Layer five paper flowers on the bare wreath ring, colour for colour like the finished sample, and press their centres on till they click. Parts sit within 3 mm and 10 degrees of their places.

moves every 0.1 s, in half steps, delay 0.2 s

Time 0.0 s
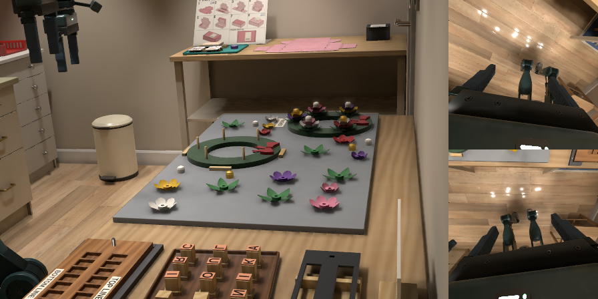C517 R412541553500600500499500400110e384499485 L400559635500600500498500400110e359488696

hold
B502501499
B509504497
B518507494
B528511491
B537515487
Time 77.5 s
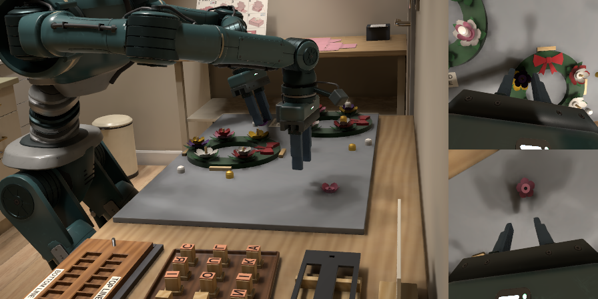C517 R538601539500600500459500409043e473531506 L517598617528594481445499416035e500545702

R539516467500506497500
R520512485
hold
hold
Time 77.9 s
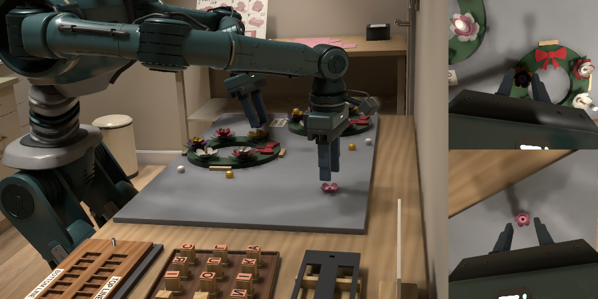C517 R547604530501600500456500410043e476534511 L517599617527595481444499417035e500546703

hold
hold
R502514501499500502500
R502526504 L501502498
R499532504 L501510498
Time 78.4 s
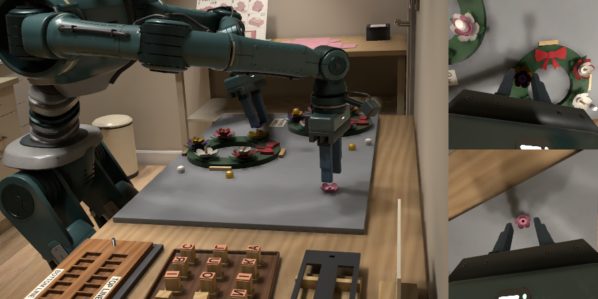C517 R547604531501600500456500410043e476534512 L517599617527595481444499417035e500545703

R500526500 L498518499
R500516500 L498514499
L500506500
hold
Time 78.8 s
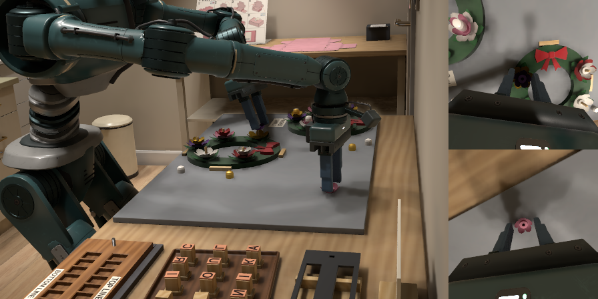C517 R547610531500600499456500410043e477538514 L517601617527595481444499417035e499547702

R500500500500500500497
hold
R500500500500500500497
hold
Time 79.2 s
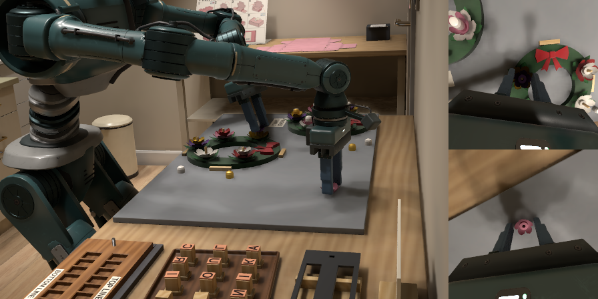C517 R547610531500600499456500410040e477538514 L517602617527595481444499417035e499547702

R500498500500500500497
hold
hold
hold
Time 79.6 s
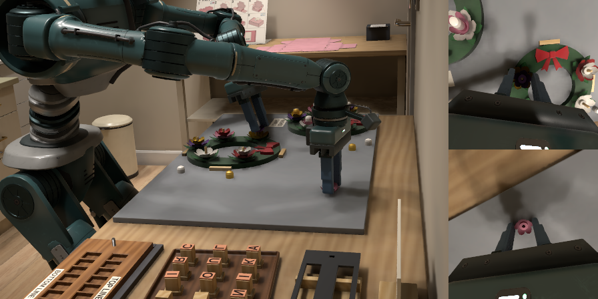C517 R547610531500600499456500410036e477537514 L517602617527595481444499417035e499547702

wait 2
L500504500
L500508500
L499510502
L499508502
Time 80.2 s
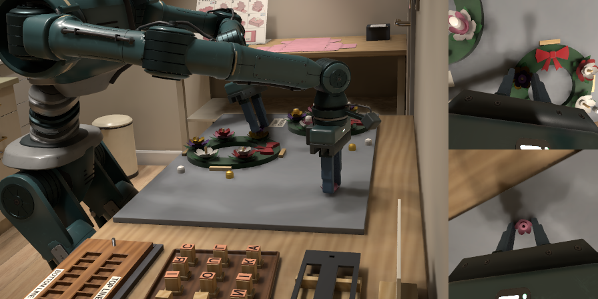C517 R547610531500600499456500410035e477537514 L517602617527595481444499417035e499547702

L500506500
L500504500500500500509
hold
hold
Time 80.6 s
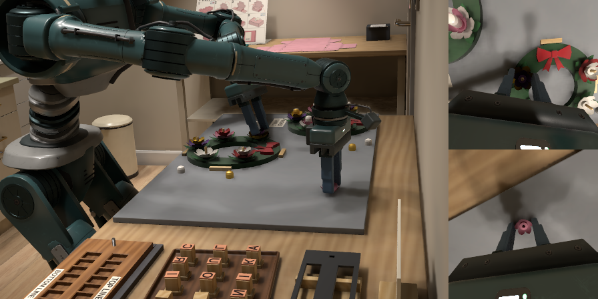C517 R547610531500600499456500410035e477537514 L517604617527595481444499417036e499548702

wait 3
R500498500 L501498498
R499482502 L507492498499498502500
R495464503 L515484497499496502500
R481450518500502500500 L531482493500492503500
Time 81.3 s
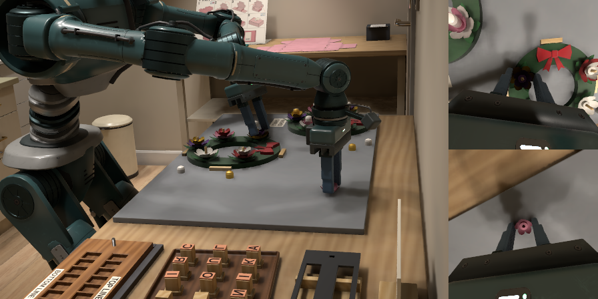C517 R547610531500600499456499410035e477537513 L517604617527595481444499417044e499547702

R460450535500504500500e483458466 L550486488502488501497
R441464553 L576492484502486501500
R425482563502504501500 L596494481500488503497
R420494570502504501500 L606494479500488503500
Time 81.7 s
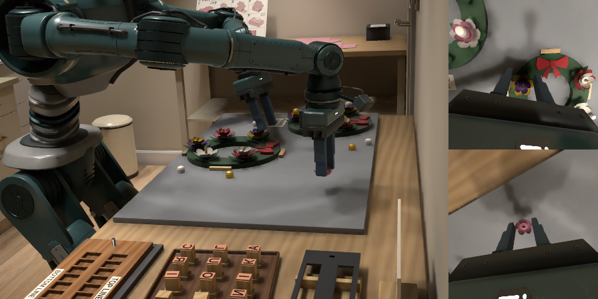C517 R542600536501600499454500411035e474529507 L525601615526595483450499413041e502546698

R419496571502504501500 L606494479502488501497
R419496571 L606494479502488501500
R419498571502504501500 L606494479500488503497
R419498571 L607494477500486503500
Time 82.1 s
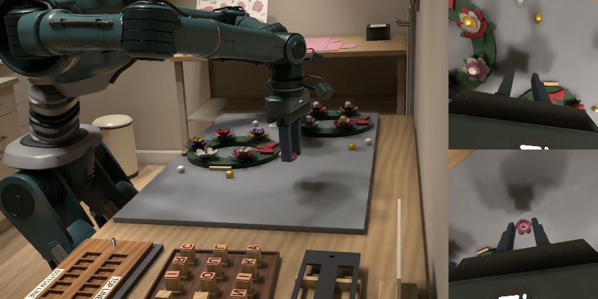C517 R527598549501600500452500412035e471527503 L544600611526596486457499410035e506545690

R419498571499504502500 L607494477502486501497
R423498569 L603502479502488501500
R424498568502504501500e514490521 L594508480502490501497
R425496566 L570522486502488501500
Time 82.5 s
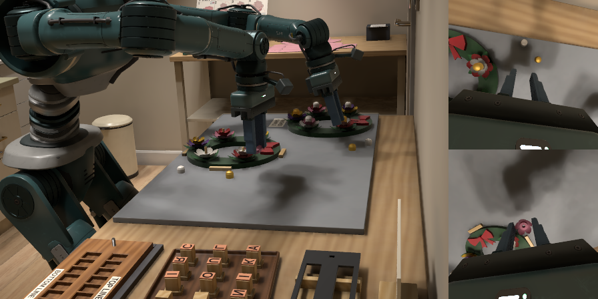C517 R508598566500600499450500413035e472526505 L569598606525596490467499406029e512543670

R421496568502504501500 L540532491502488501497
R431498563 L520526498503492500500
R442504551500504500500 L507512501501496498500
R461508533
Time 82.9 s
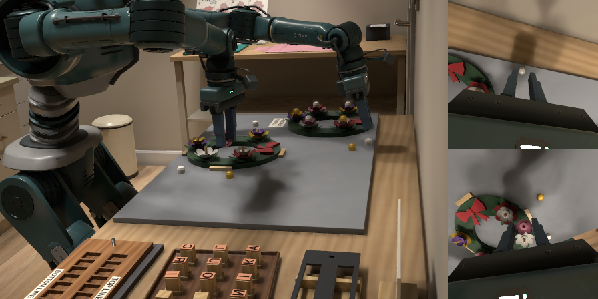C517 R495597578500600500448500415035e475524509 L582602603524597493474499404023e512544657

R479510517
R492508507
hold
hold
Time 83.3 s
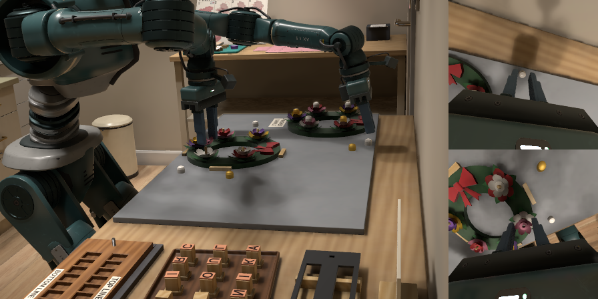C517 R486599586501600500447500416035e478526514 L583604603524597493475500403023e512544656

hold
hold
R500502500 L501516498
R502506501 L501530498
R502514501 L500532497
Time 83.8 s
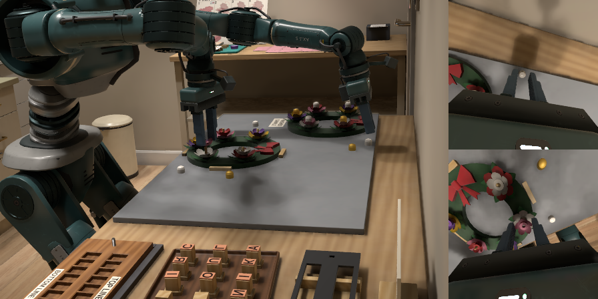C517 R486599586500600500447500415035e478526514 L583604603524597493476500403023e512544655

R500518500 L501524498
R500516500500502500500 L500514500
R500512500 L500506500500500500497
R500510500 L500502500500500500496
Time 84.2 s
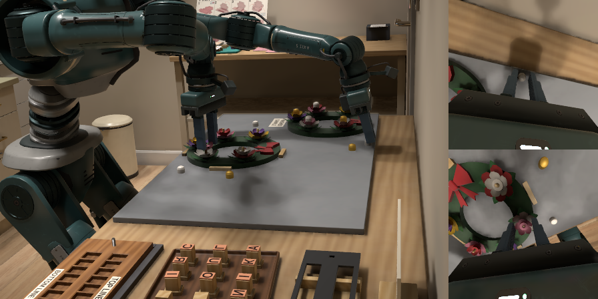C517 R486602586500600500446500416035e478527515 L583610603524597493475500403023e512546654

R500508500 L500500500
R500506500 L500500500500500500497
R500502500500500500509
hold
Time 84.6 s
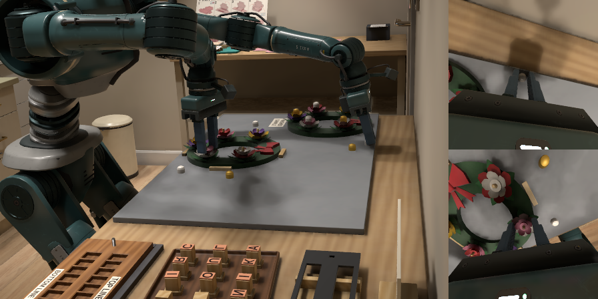C517 R486604586500600500446500416035e478529515 L583610603524597494475500403017e511547653

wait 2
R500500500
hold
R500498500
R500492500500502500500
R498482499500504500500
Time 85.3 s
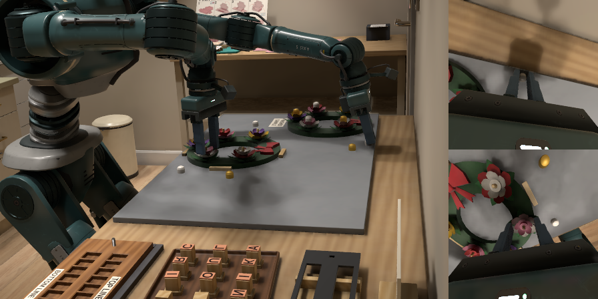C517 R486604586500600500446500416044e478529515 L583610603524597494475500403017e511547653

R492474494500508500500
R481470485500510500497
R464474472500512500500
R448484459500512500500 L500496500
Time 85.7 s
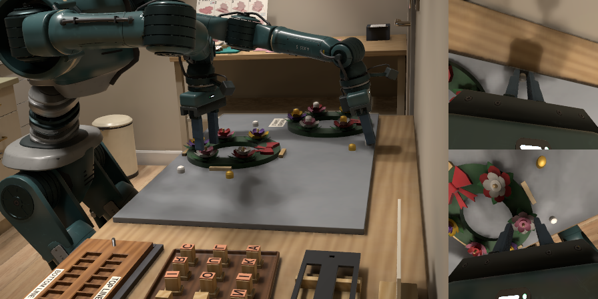C517 R485600585500600500442500418044e477526513 L583610603524597493475500403017e511547653

R440506453500510500497 L498482499
R445524457499510502500 L494466501
R463534473500512503497 L475454506
R483534489500512500500 L453452511
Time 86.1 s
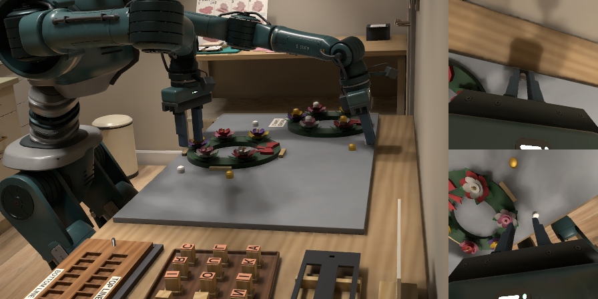C517 R474598577501600500436501423038e472526504 L582608603524597493475500403017e512545655

R495522496500506500497 L428464517
L410480521
R500500500500500500497 L400492524
L400496524
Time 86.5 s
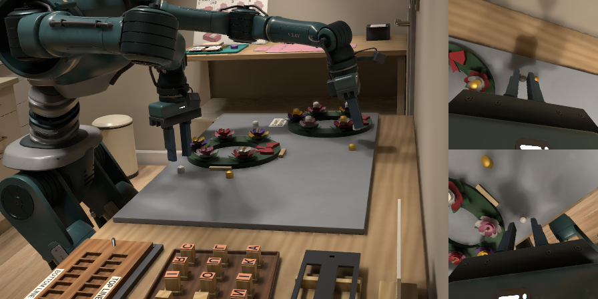C517 R471604575500600500432500427032e471529503 L571599605524597493475500403017e512543671

R500500500500500500497 L400498524
L399498522
R500500500500500500497 L400498521
L400498521
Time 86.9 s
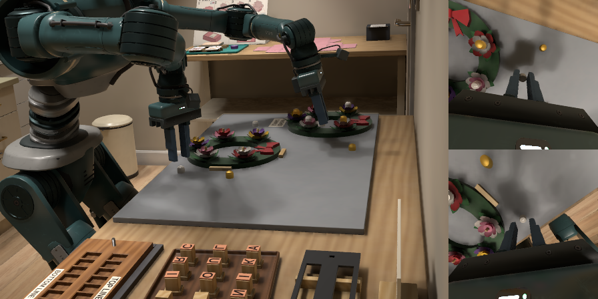C517 R471604575500600501431500427026e471529503 L550598610524597493475499403017e509544685

L402498522
L402498522
L414500519
L432504515
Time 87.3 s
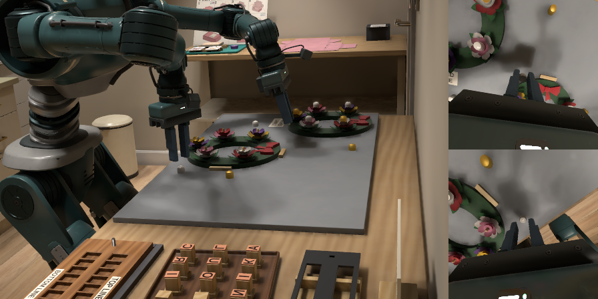C517 R471604575500600501431500427023e471529503 L529597615524597493475499403017e505544694

L460508509
L479512504
L492508501
hold
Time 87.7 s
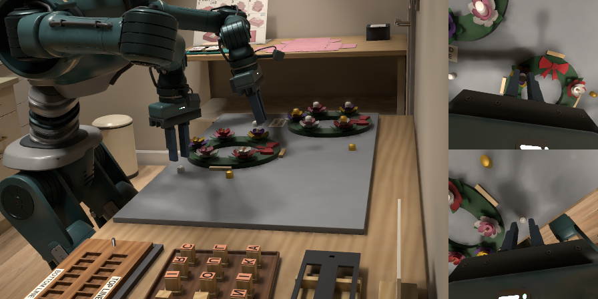C517 R471604575500600501431500427023e471529503 L517598618524597493475499403017e503545697

hold
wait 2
L502502501500500500492
L502504501500500500492
L502510501500500500492
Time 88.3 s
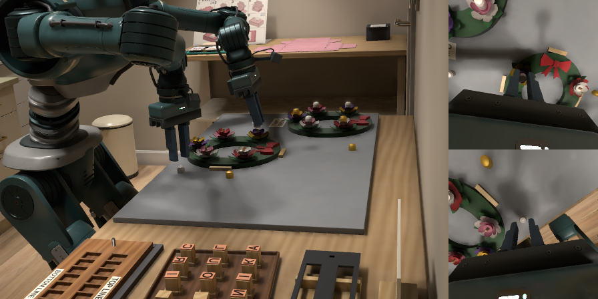C517 R471604575500600500431500427023e471529503 L517599618523597493475499403017e503545697

L500512500
L500510500
hold
hold
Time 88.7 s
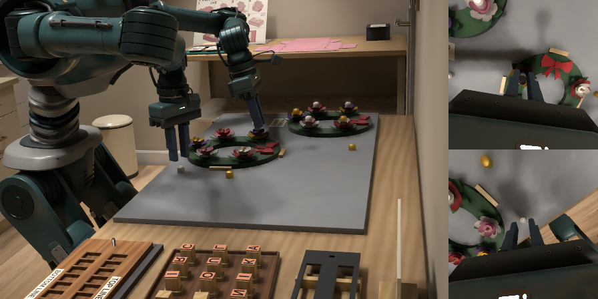C517 R471604575500600500432500427023e471529503 L517601618523597493475499403017e503546697

hold
hold
R502514501499500502500 L498504499
R502530501 L500508500
R500532500 L501514498
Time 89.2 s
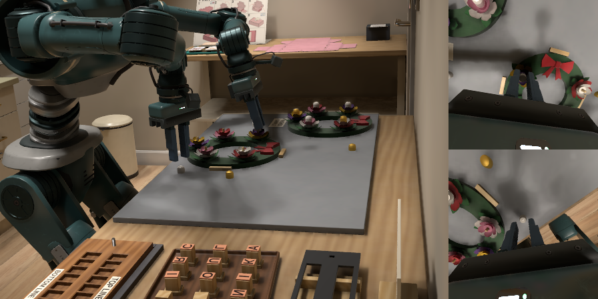C517 R471604575500600500432500427023e471529503 L517601618523597493475499403016e503546697

R500524500 L503516500
R500514500 L503516500
R501508498500500500477 L503516500
L500510500
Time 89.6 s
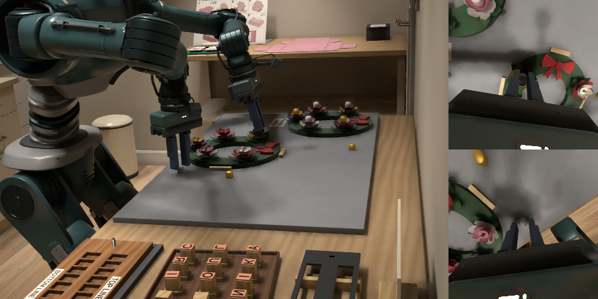C517 R471609575500600500432500427023e471533504 L517602618523597493475499403016e503547697

L500502500
L500496500
L500492500
L500490500
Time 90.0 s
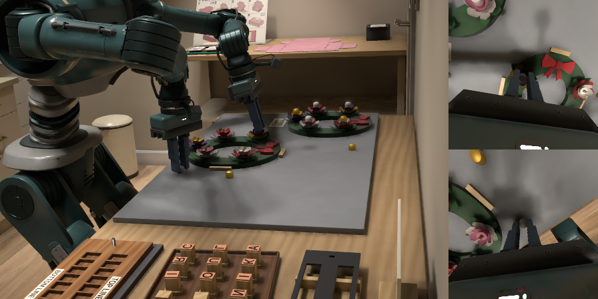C517 R471610575499600500432500427016e471533504 L517602618523597493475499403016e503547697

hold
hold
hold
hold
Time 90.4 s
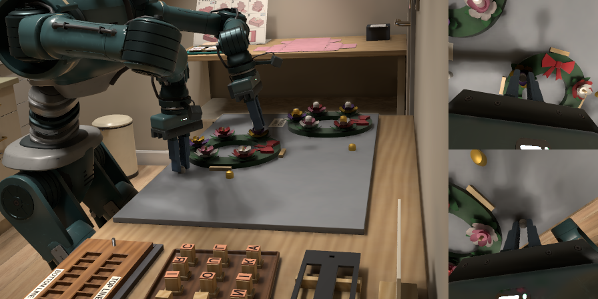C517 R471610575500600500432500427016e471533504 L517601618523597494475500403016e503546697

L500504500
R499498502 L500510500499500502510
R500486500 L500508500499500502508
R503470502e502476501
R511456509e507464508
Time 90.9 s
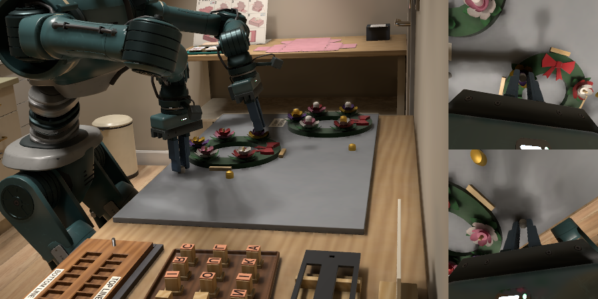C517 R471610575499600500432500427016e471533504 L517602618523597493475499403021e503547697

R522448520e512464517 L500500500e497506500
R538456535 L500492503500502500500
R551468548 L499482507500504503500
R551484548 L498478522503508505500
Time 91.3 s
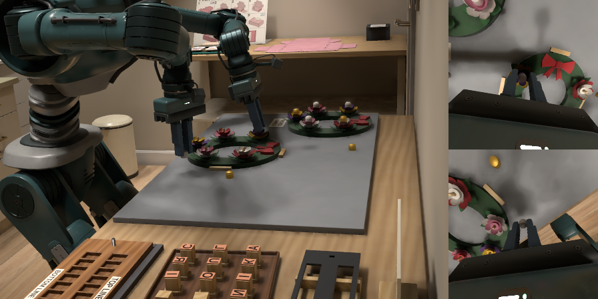C517 R475600578500600500432500427016e474526507 L517602618523597493475499403024e502547697

R543496539 L499480540504510508500
R527504524 L498486564504510511500
R514508511 L497492584504510511500
L496498596504512511500
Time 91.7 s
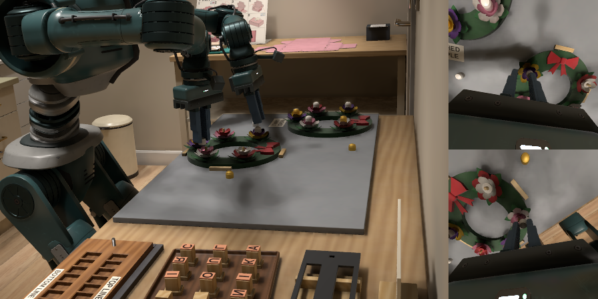C517 R484598586499600500432499427016e478526515 L517598626517598494469500405024e499544704

L496500596503512510500
L496500596503512510500
L496502596504510511500
L496512593505510509500
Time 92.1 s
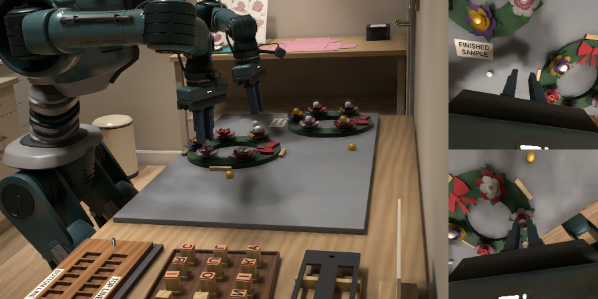C517 R485599587500600500432500427016e478527515 L516597646510599495461499408024e486539720

L497524584505512509500
L497534559504512511500
L499536530504510511500
L501524508503506505500
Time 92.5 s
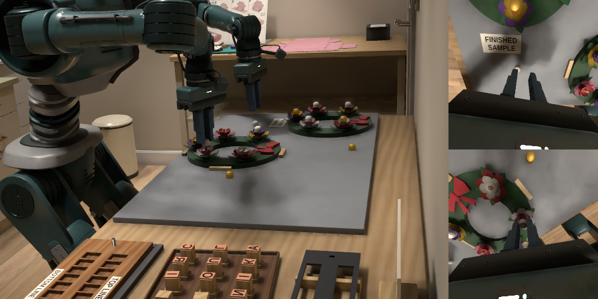C517 R485599587500600500432500427016e478527515 L516601662504600497455499411024e477536727

hold
hold
hold
L500500500
hold
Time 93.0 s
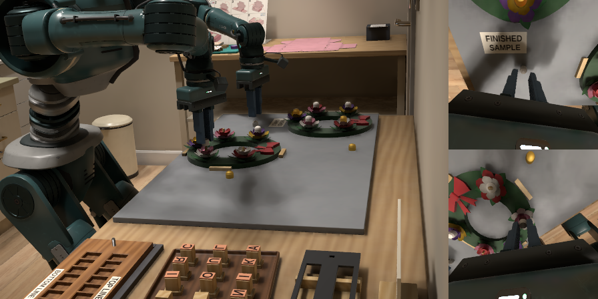C517 R485599587500600500432500427016e478527515 L516605664500600499451499413024e476537727

hold
R500502500
R502504501
R500510500
R500514500
R499512502
hold
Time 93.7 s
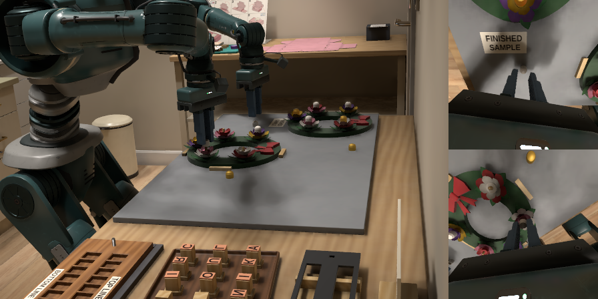C517 R485600587500600500432500427016e479527515 L516605664500600499451499413024e476537727

R500500500
hold
hold
hold
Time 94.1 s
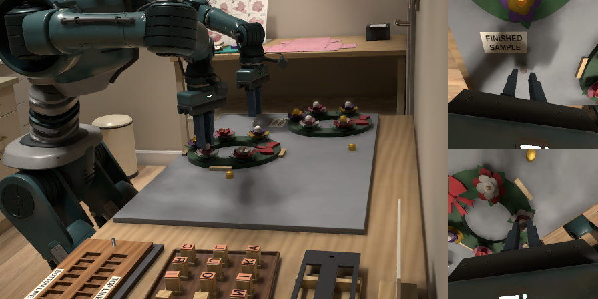C517 R485601587500600500432500427016e479528515 L516605664500600499451499413024e476537727

R500502500 L498512499
R500504500 L498526499
R500510500 L498530499
R500516500 L500524500
R500516500 L500514500
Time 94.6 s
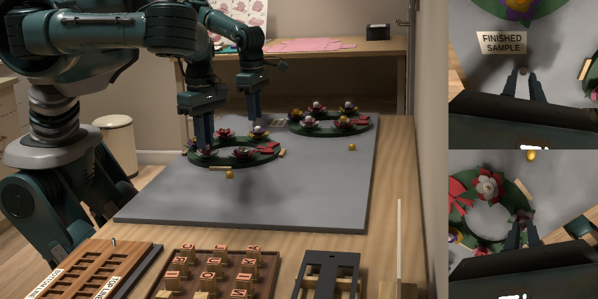C517 R485602587500600500432500427016e479528515 L515609664500600499451499413024e477538727

R500516500500500500500 L500508500500502500476
R500508500
R500500500
R500494500
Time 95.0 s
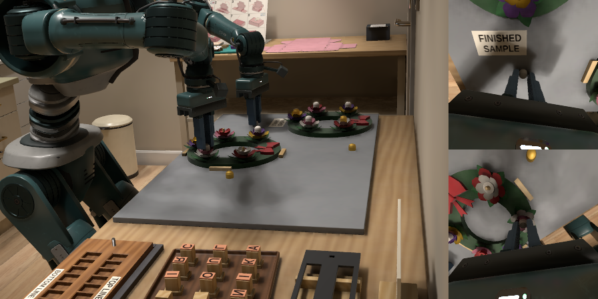C517 R485602587500600500432500427016e479528516 L515611664500600499451499413016e477539726

R500490500
hold
hold
hold
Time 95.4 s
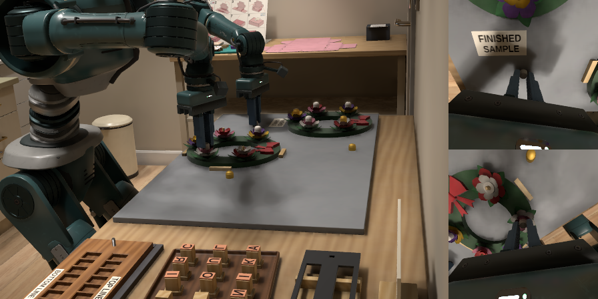C517 R485601587500600500432499427016e479528515 L515611664500600499451499413016e477539726

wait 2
R502502501 L500484500
R500506500501500498510 L498466496
R500506500501500498509 L490450477
L478448457
L467462436e536498477
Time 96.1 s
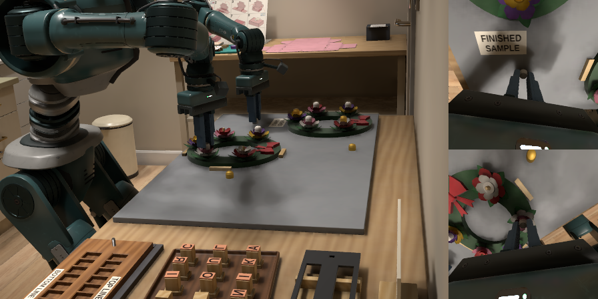C517 R485602587500600500432500427022e479528515 L515606663500600499451499413016e477537726

R501498498 L459478420
R502492494500502500500 L454488413
R505484487500506500500 L453492410
R513484474500510500500 L453494410
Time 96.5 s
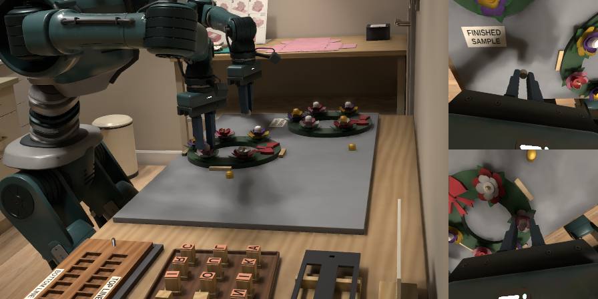C517 R485602587500600500431500427025e478528515 L508599649500600499451499413016e486539719

R522488459500514500500 L454496413
R532492436500516500500 L460498425
R540494420500516500500 L468502440
R545504413500516500500 L481506462
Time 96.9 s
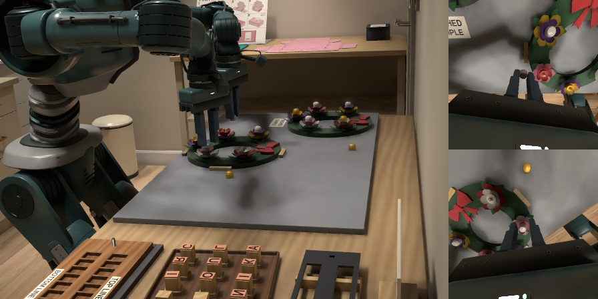C517 R487599582500600500427500432025e476527510 L499598633500600499451499413016e496543709

R543514419499518502500 L489510481
R530528442499518502500e477504472 L497508495499498502500
R513532470498516499500e492508491
R504524488 L502500501500500500500
